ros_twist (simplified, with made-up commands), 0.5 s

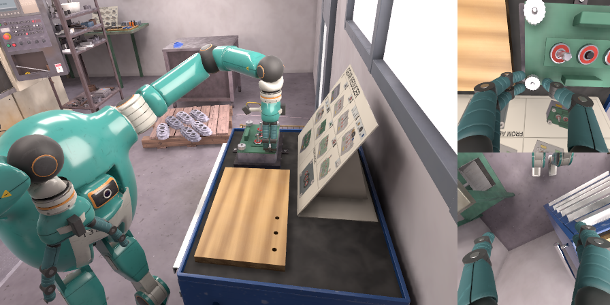R 367 -149 1073, 0 0 -100, 0 100 0, 126, tips 0 -75 146, 12 74 147, -12 74 147. L 418 445 1040, 0 0 -100, -41 91 0, 27, tips 0 22 146, 12 -21 146, -12 -21 147. Base. Camera 842 -281 1534, -54 66 -52, 80 59 -8

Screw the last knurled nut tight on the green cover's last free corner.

right_twist: {linear: {x: 0.000, y: 0.000, z: 0.000}, angular: {x: 0.00, y: 0.00, z: 0.00}}
right_gripper: {position: 0.126}
right_thumb: {thumb_x: 0.000, thumb_y: 0.000, thumb_z: 0.000}
right_index: {index_x: 0.000, index_y: 0.000, index_z: 0.000}
right_middle: {middle_x: 0.000, middle_y: 0.000, middle_z: 0.000}
left_twist: {linear: {x: -0.001, y: -0.002, z: 0.000}, angular: {x: 0.00, y: 0.00, z: 0.90}}
left_gripper: {position: 0.015}
left_thumb: {thumb_x: 0.000, thumb_y: -0.008, thumb_z: 0.000}
left_index: {index_x: 0.000, index_y: 0.015, index_z: 0.000}
left_middle: {middle_x: 0.000, middle_y: 0.006, middle_z: -0.001}
cmd_vel: {linear: {x: 0.000, y: 0.000}, angular: {z: 0.000}}
